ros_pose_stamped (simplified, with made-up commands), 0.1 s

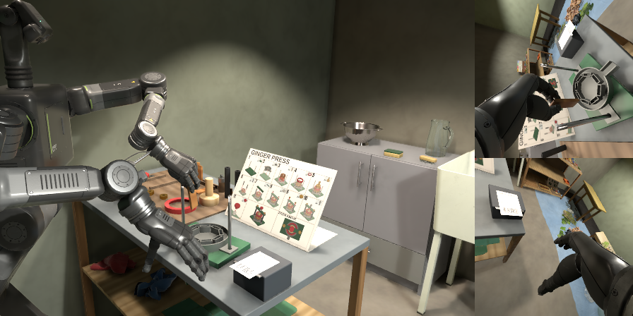R 401 -405 989, 0 0 -100, 99 -17 0, 96, tips 15 -12 123, 21 106 124, 4 106 125, -13 107 122, -28 104 102. L 441 47 997, 39 37 -84, -72 70 -3, 3, tips 15 -37 124, 23 -56 125, 6 -54 126, -10 -42 56, -22 -42 51. Base. Camera 435 -1117 1434, 13 95 -28, 99 -13 1
right_pose: {position: {x: 0.4009, y: -0.4053, z: 0.9891}, orientation: {x: -0.765, y: -0.644, z: 0.000, w: 0.002}}
right_gripper: {position: 0.0960}
right_thumb: {thumb_x: 0.0150, thumb_y: -0.0120, thumb_z: 0.1231}
right_index: {index_x: 0.0211, index_y: 0.1056, index_z: 0.1242}
right_middle: {middle_x: 0.0040, middle_y: 0.1063, middle_z: 0.1253}
right_ring: {ring_x: -0.0125, ring_y: 0.1067, ring_z: 0.1216}
right_little: {little_x: -0.0281, little_y: 0.1044, little_z: 0.1022}
left_pose: {position: {x: 0.4407, y: 0.0470, z: 0.9966}, orientation: {x: -0.377, y: 0.884, z: 0.096, w: 0.261}}
left_gripper: {position: 0.0032}
left_thumb: {thumb_x: 0.0153, thumb_y: -0.0368, thumb_z: 0.1244}
left_index: {index_x: 0.0235, index_y: -0.0556, index_z: 0.1251}
left_middle: {middle_x: 0.0063, middle_y: -0.0545, middle_z: 0.1256}
left_ring: {ring_x: -0.0104, ring_y: -0.0423, ring_z: 0.0561}
left_little: {little_x: -0.0217, little_y: -0.0415, little_z: 0.0513}
base: {forward: 0.0000, left: 0.0000, turn_left: 0.000}

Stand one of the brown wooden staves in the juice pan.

right_pose: {position: {x: 0.4011, y: -0.4047, z: 0.9897}, orientation: {x: -0.765, y: -0.644, z: 0.000, w: 0.001}}
right_thumb: {thumb_x: 0.0149, thumb_y: -0.0120, thumb_z: 0.1231}
left_pose: {position: {x: 0.4392, y: 0.0425, z: 0.9504}, orientation: {x: -0.371, y: 0.887, z: 0.092, w: 0.260}}
left_gripper: {position: 0.0000}
left_thumb: {thumb_x: 0.0168, thumb_y: -0.0573, thumb_z: 0.1163}
left_index: {index_x: 0.0216, index_y: -0.0458, index_z: 0.1214}
left_middle: {middle_x: 0.0053, middle_y: -0.0428, middle_z: 0.1198}
left_ring: {ring_x: -0.0106, ring_y: -0.0425, ring_z: 0.0558}
left_little: {little_x: -0.0211, little_y: -0.0410, little_z: 0.0517}
base: {forward: 0.0000, left: -0.0001, turn_left: 0.000}
